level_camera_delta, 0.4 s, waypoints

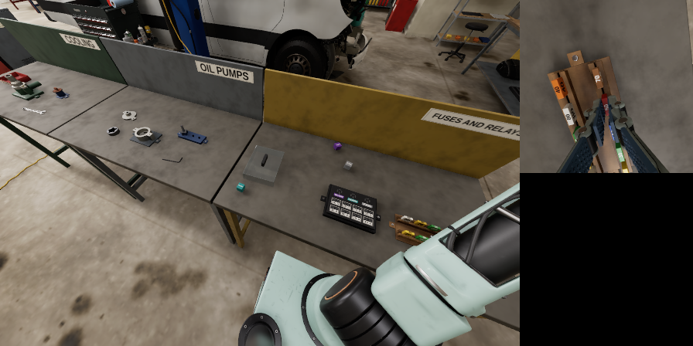R 669 623 137, 0 100 0, -39 0 -92, 8. Base. Camera 677, 0 81 58, 100 0 0

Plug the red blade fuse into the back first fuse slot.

R500468500500500500492 B500500500
